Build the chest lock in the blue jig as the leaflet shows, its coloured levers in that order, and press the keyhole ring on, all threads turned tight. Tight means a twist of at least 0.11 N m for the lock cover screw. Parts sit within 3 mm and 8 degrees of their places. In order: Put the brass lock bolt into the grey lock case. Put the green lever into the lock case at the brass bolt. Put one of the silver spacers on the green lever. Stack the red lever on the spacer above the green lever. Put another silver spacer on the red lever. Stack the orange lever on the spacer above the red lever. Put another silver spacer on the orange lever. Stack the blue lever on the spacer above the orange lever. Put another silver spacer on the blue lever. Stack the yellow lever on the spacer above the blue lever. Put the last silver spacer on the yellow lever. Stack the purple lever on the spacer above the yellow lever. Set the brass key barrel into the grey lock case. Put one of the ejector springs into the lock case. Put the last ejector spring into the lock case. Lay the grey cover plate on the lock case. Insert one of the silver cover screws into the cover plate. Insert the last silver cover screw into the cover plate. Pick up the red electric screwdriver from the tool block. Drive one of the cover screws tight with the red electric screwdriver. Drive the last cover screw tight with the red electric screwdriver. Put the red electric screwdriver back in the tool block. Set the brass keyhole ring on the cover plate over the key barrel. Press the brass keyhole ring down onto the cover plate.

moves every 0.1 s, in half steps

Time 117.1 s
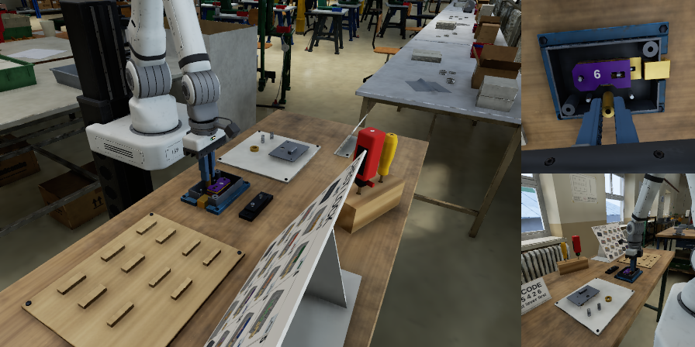C531 R464616432501600500450500413012e434478473

R500512500
R500510500
hold
hold
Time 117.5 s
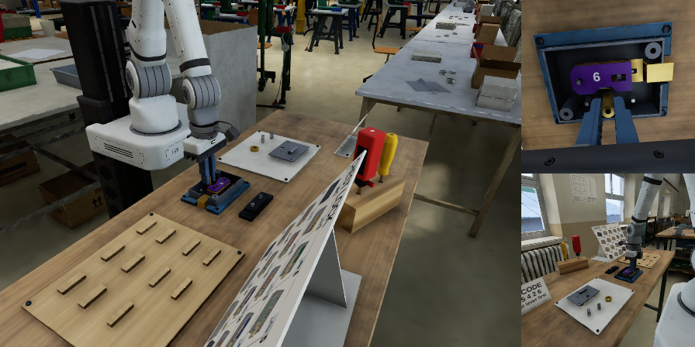C531 R464618432501600500450500413012e435479471

hold
R500500500500500500510
R500500500500500500506
hold
hold
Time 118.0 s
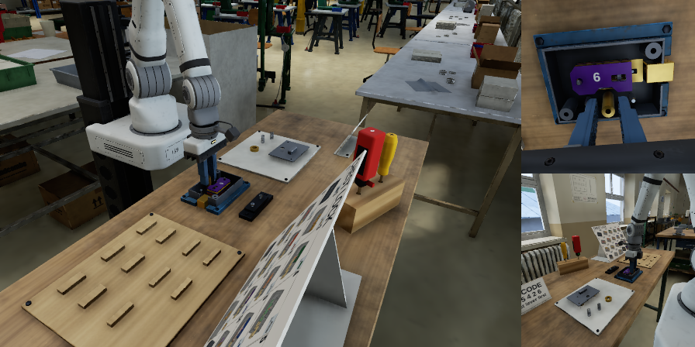C531 R464618432501600500450500413022e435479471

hold
hold
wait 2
R500484500
R501470504
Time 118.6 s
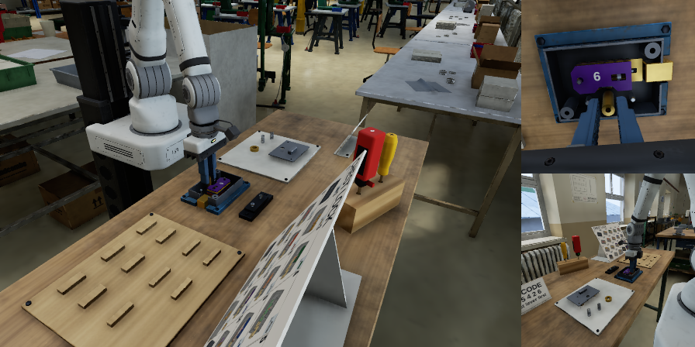C531 R464616432501600500450500413018e435478472

R510460522
R520462547500500500510
R539476580
R553490608
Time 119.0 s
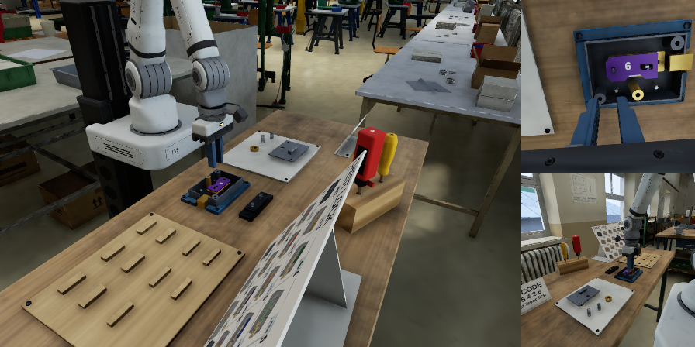C531 R469610443501600499450500413024e432475482

R561500621
R562500626
R560500625
R562500626
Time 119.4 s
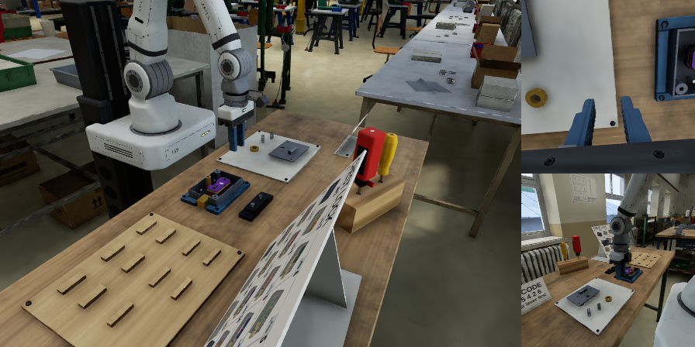C531 R482610468501600499450499413028e434474492

R562500626502500501500
R563500626
R562500624
R558502618
